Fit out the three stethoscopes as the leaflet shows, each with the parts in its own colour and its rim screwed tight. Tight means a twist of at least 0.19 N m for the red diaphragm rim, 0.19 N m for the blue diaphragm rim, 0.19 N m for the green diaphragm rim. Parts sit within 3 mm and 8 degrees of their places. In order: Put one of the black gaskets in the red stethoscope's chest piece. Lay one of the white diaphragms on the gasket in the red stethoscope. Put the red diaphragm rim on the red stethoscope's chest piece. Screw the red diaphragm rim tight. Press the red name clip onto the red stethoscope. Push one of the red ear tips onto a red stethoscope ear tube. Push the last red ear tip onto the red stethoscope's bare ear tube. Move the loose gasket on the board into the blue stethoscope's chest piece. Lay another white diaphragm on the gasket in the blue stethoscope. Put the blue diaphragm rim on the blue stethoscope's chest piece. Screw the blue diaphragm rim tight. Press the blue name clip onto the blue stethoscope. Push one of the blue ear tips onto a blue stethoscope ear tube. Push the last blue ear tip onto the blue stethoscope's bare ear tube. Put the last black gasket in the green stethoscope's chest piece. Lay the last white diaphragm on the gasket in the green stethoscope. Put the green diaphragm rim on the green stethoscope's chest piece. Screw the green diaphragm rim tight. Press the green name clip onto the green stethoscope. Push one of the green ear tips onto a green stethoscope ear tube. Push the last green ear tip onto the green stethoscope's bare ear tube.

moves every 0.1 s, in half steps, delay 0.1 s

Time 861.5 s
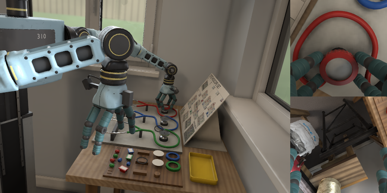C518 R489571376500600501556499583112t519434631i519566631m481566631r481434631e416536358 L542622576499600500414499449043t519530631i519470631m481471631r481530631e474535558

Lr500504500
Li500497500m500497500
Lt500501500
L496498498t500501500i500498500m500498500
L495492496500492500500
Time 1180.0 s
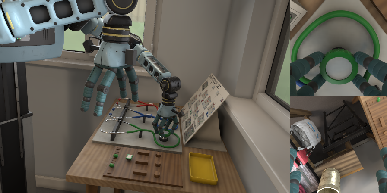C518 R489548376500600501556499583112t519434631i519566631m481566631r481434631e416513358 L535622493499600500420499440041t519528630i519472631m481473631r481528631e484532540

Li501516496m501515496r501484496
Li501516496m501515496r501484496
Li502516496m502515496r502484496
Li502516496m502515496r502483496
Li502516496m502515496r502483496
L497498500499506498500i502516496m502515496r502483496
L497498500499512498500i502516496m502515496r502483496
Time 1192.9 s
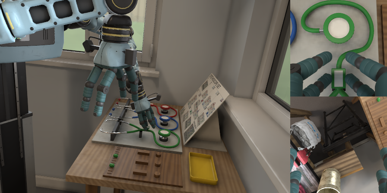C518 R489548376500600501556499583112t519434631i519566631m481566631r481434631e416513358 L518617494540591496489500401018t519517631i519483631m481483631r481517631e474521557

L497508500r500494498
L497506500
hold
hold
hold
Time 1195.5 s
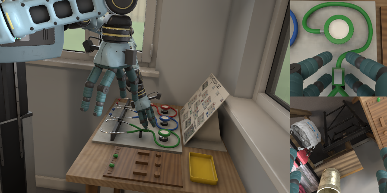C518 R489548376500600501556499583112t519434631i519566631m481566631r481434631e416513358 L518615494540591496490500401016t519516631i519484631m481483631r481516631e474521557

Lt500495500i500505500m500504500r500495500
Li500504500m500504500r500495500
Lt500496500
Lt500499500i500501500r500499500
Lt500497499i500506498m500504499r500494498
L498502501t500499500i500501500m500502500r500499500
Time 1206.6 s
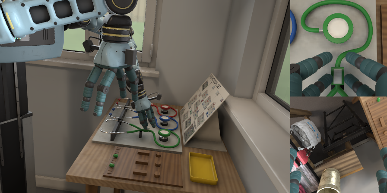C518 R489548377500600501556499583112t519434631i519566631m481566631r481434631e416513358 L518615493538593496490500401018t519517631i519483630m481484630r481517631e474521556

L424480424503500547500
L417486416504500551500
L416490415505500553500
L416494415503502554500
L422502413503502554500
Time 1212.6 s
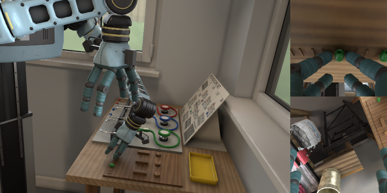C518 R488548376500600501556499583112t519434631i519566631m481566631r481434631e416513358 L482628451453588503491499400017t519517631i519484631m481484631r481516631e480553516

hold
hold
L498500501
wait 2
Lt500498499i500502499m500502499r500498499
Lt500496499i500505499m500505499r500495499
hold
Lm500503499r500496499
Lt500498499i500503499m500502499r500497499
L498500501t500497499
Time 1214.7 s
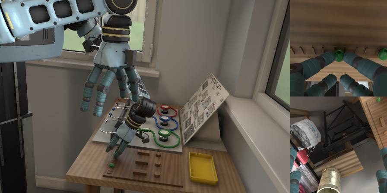C518 R489548376500600501556499583112t519434631i519566631m481566631r481434631e416513358 L482626451453588503491499400010t518513631i519488630m481490629r481510629e480552517

hold
hold
hold
hold
L495478503500494500500
L492458510500486500500
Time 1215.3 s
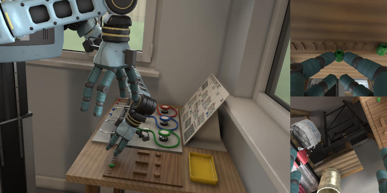C518 R489548376500600501556499583112t519434631i519566631m481566631r481434631e416513358 L482625451453588503491499400010t518513631i519488630m481490629r481510629e480552517

L487448524500472500500
L480448538500460500500
L473456553500452500500
L469466561500448500500
L467472565501448502500
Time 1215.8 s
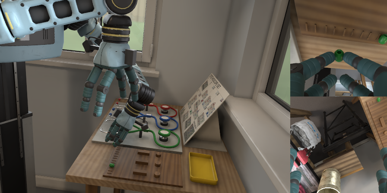C518 R488548376500600501556499583112t519434631i519566631m481566631r481434631e416513358 L480616455454588495509499400010t518513631i519488630m481490629r481509629e480548529

L467476565501448502500
L464476564500448503500
L466476563500448503500
L466476563500446503500
L467478565501446502500
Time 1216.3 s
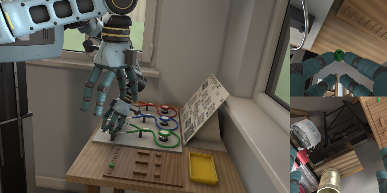C518 R489548376500600501556499583112t519434631i519566631m481566631r481434631e416513358 L474612467458588478544499410009t518513630i519488630m481490629r481509629e475536548

L472484561500446500500
L476492560500446500500
L480498558498448501500
L481502557498448501500
L483504556500448500500
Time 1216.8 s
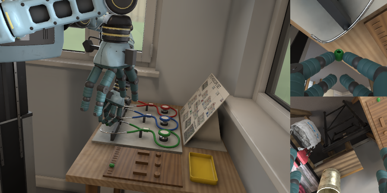C518 R488548376500600501556499583112t519434631i519566631m481566631r481434631e416513358 L470609479469588465573499432009t518513630i519488630m481490629r481509629e472514559

L485504555500446500500
L486506556500446500500
L484506558500446500500
L484510558500448500500
L483516556500450500500
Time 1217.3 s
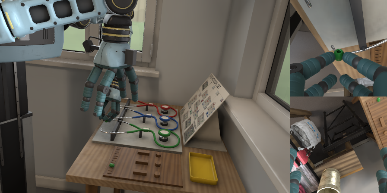C518 R489548376500600501556499583112t519434631i519566631m481566631r481434631e416513358 L468611490484588456593498462009t518513630i519488630m481490629r481509629e472498560

L484526548500458503500
L488534535500468503500
L491528521501480502500
L491518509500490500500
L495506503
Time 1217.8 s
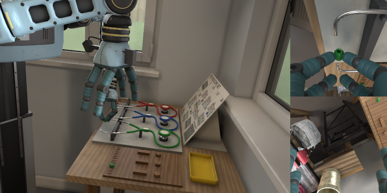C518 R488548377500600501556499583112t519434631i519566631m481566631r481434631e416513358 L467615499495588453599499488009t518513630i519488630m481490629r481509629e467499563

hold
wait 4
L496500498
hold
hold
hold
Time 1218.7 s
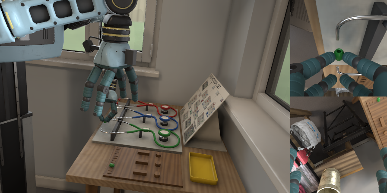C518 R489548376500600501556499583112t519434631i519566631m481566631r481434631e416513358 L467616499496588453600499490009t518513630i519488630m481490629r481509629e466500564

L494504502
L492508503
L493512505
L493514505
L495512506
L496508508
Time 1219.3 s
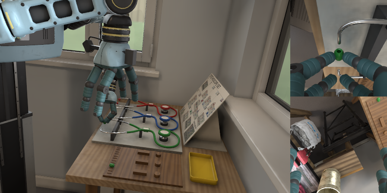C518 R489548376500600501556499583112t519434631i519566631m481566631r481434631e416513358 L466618500496588453600499490009t518513630i519488630m481490629r481509629e466501564

hold
hold
hold
hold
L497500502
L498500504
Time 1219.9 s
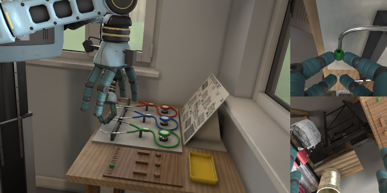C518 R489548376500600501556499583112t519434631i519566631m481566631r481434631e416513358 L466619501496588453600499490009t518513630i519488630m481490629r481509629e466502564

L499498506
L499498506
hold
hold
L497500502
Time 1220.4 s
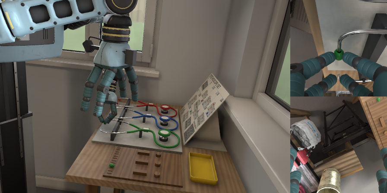C518 R489548376500600501556499583112t519434631i519566631m481566631r481434631e416513358 L466619502496588453600499490008t518513630i519488630m481490629r481509629e466501564

hold
hold
hold
Lt500499500
Li500501500
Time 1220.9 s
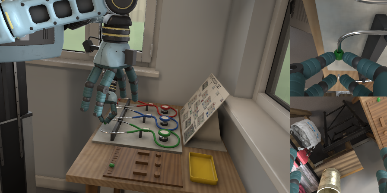C518 R489548376500600501556499583112t519434631i519566631m481566631r481434631e416513358 L466619502496588453600499490008t518513630i519488630m481490629r481509629e466501564

Lt500501500i500499500m500499500r500501500
Lt500502500i500498500m500497500r500503500
Li500498500
Lm500498500r500502500
Lt500501500i500498500m500498501r500503501
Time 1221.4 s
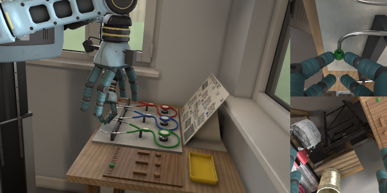C518 R489548377500600501556499583112t519434631i519566631m481566631r481434631e416513358 L466619503496588453600499490012t518514630i519486630m481488629r481512629e466501564

L497502495t500502500m500497501r500503501
L495504493i500498500m500497501r500504501
L497508492i500498501m500497501r500503501
L498508494
hold
hold
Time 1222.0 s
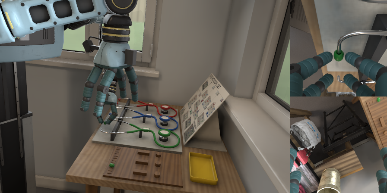C518 R489548376500600501556499583112t519434631i519566631m481566631r481434631e416513358 L466620502496588453600499490017t518516631i519484631m481484631r481516631e467502564

L496500498r500501500
hold
hold
hold
Lt500496500i500505500m500504500r500496500
L494500499
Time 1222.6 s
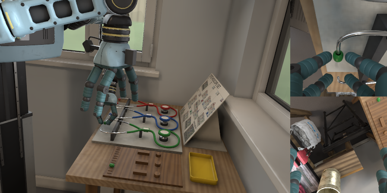C518 R489548376500600501556499583112t519434631i519566631m481566631r481434631e416513358 L466621502496588453600499490017t518516631i519483631m481484631r481517631e467503564

Li500505500m500505500r500496500
Li500501500m500505500r500496500
Lt500501500m500504500r500496500
L496500498m500505500r500496500
Lm500505500r500496500
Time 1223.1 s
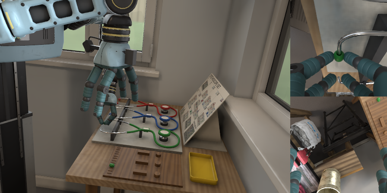C518 R489548376500600501556499583112t519434631i519566631m481566631r481434631e416513358 L466621502496588453600499490012t518514631i519486632m481490631r481511631e467503564

Lr500496500
Lm500503500r500496500
Li500503499m500501500r500499500
Lt500489496i500517492m500516492r500485492
Lt500480490i500531482m500529480r500472481
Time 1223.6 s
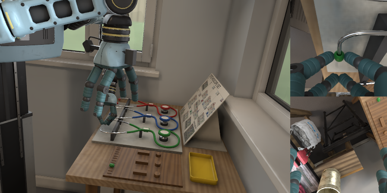C518 R489548376500600501556499583112t519434631i519566631m481566631r481434631e416513358 L466621501496588453600499490012t518515631i519487631m481494631r481508631e467503564

Lt500474485i500537474m500536471r500465472
Lt500476486m500535472r500466473
Lt500477487m500534473r500466474
hold
L497498502
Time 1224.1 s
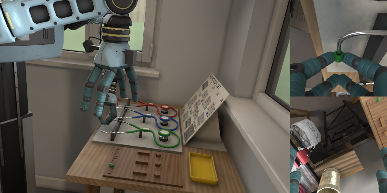C518 R489548376500600501556499583112t519434631i519566631m481566631r481434631e416513358 L466621501496588453600499490007t518512629i519489630m481496630r481505630e467503564

L496498505
L496498508
L495500511
L496500512
L498500514
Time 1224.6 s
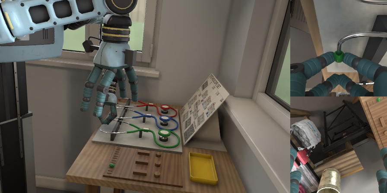C518 R489548376500600501556499583112t519434631i519566631m481566631r481434631e416513358 L466621502496588453599499490007t518512629i519489630m481496630r481505630e467503564

L497500517
L497500519
L497502519
L497502519
hold
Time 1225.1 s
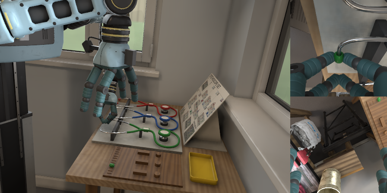C518 R488548376500600501556499583112t519434631i519566631m481566631r481434631e416513358 L466621504496588452599499490007t518512629i519489630m481496630r481505630e467502564

hold
hold
hold
L498500514
hold
L497500517
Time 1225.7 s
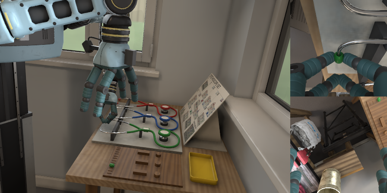C518 R488548376500600501556499583112t519434631i519566631m481566631r481434631e416513358 L467621504496588452599499490007t517512629i519489630m481496630r481505630e467501563

Lt501478488i499537474
hold
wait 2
L496500508
L497498502
L496498498
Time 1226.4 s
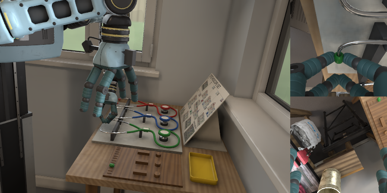C518 R488548376500600501556499583112t519434631i519566631m481566631r481434631e416513358 L467620505496588452599499490007t517512629i519489630m481496630r481505630e467501563

L497498495i499537473
L494498492i499537473
L494498492i499537473
L494498492i499537473
Li499537473
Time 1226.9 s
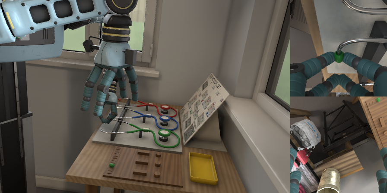C518 R489548377500600501556499583112t519434631i519566631m481566631r481434631e416513358 L467620504496588453600499490007t518512629i519489630m481496630r481505630e467502564

Li499537473
Li499537473
Li499537473
Li499537473
Lt500480490i499534477m500532476r500469478
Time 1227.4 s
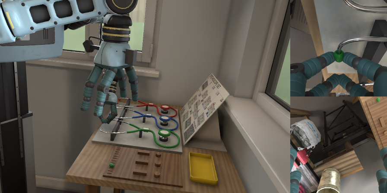C518 R489548377500600501556499583112t519434631i519566631m481566631r481434631e416513358 L466620504496588453600499490007t518512629i519489630m481496630r481505630e466502564

Lt500486494i498527484m500524484r500476485
Lt500490496i498521489m500519489r500482490
Lt500494498i499512495m500511495r500490495e492504506
L496500498t500499500i500501500m500501500r500499500
L496500501t500501500i500498500m500498500r500501500
Lt500503500i500496500m500496500r500503500
L497490500m500497499
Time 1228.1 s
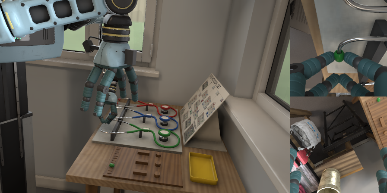C518 R488548376500600501556499583112t519434631i519566631m481566631r481434631e416513358 L466620504496588453600499490011t519514630i519487631m481494631r481508631e465502564

L498468494500502500500
L503452483500510500500m500497500r500504500
L506448464500524500500t500499500i500499500m500492500r500506500
L507458444500536500500t500500501r500506500e550474463
L507472427500544500500r500505501
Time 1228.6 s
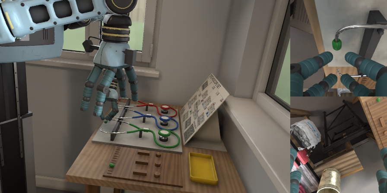C518 R488548377500600501556499583112t519434631i519566631m481566631r481434631e416513358 L467615502494588454599499486016t519516630i519484631m481489631r481512630e467496563

L507482417498548501500t500501501
L507486412497552500500i500499500
L507488412497552500500r500501500
L508488411497552500500m500499501
L512488413500552500500
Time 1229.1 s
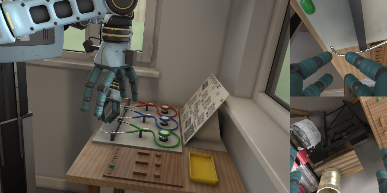C518 R489548376500600501556499583112t519434631i519566631m481566631r481434631e416513358 L469611487480588458589499455017t519517631i519483631m481484630r481517631e472502560

L515488414500552500500
L516490415500552500500
L517494417499552498500
L516498418499552498500e505632431
L517504420500552497500
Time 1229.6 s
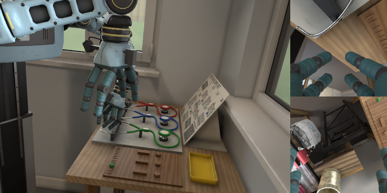C518 R489548376500600501556499583112t519434631i519566631m481566631r481434631e416513358 L471609470466588467568499427018t519517631i519483631m481483631r481517631e472526556

L517508420502552499500
L517510420502552499500
L519512419500552500500
L518512421499552498500
L518512421499552498500
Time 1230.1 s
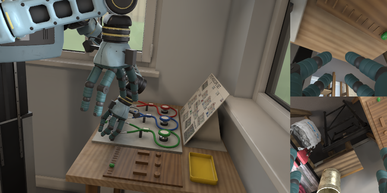C518 R489548376500600501556499583112t519434631i519566631m481566631r481434631e416513358 L475611455456588481539499408018t519517631i519483631m481483631r481517631e475547538

L519510423500552497500
L519520426500550497500
L518536431500548497500
L515550441499540498500
L509558454499530498500
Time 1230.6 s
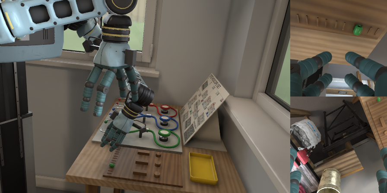C518 R489548376500600501556499583112t519434631i519566631m481566631r481434631e416513358 L478615441452588497505499400018t519517631i519483631m481483631r481517631e480553514

L505552472499520498500
L502534486
hold
hold
hold
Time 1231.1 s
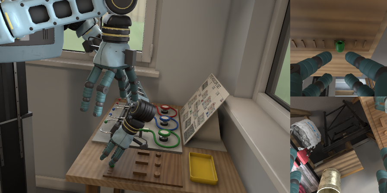C518 R488548376500600501556499583112t519434631i519566631m481566631r481434631e416513358 L480624435452588504490499400018t519517631i519483631m481483631r481517631e480554502

hold
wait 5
L500506500
L500512500
L499516498
L499516498
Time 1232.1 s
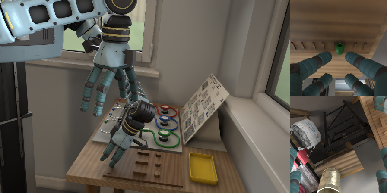C518 R488548376500600501556499583112t519434631i519566631m481566631r481434631e416513358 L480625435452588504490499400018t519517631i519483631m481483631r481517631e480554502

L499514498
L497510500
L498506501
hold
hold
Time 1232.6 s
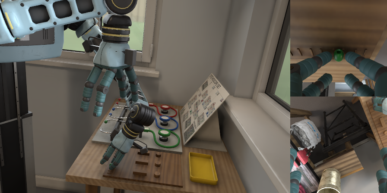C518 R488548376500600501556499583112t519434631i519566631m481566631r481434631e416513358 L480628435452588503490499400018t518516631i519483631m481483631r481517631e479555501

Lt500501500
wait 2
Lt500498500i500502500m500503499r500498500
Lt500496499i500504499m500506498r500495498
hold
Li500504499m500505499r500495499
hold
Lt500499500
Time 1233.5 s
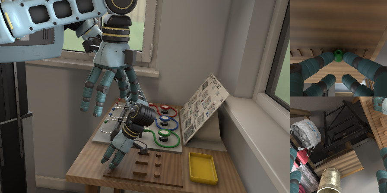C518 R488548376500600501556499583112t519434631i519566631m481566631r481434631e416513358 L480628435453588503490499400011t518514630i519486630m481489630r481512630e479555501

Lt500498500
Li500502500m500501500
Li500503500r500499500
Lt500498499i500503499m500502499
L498496501i500504499
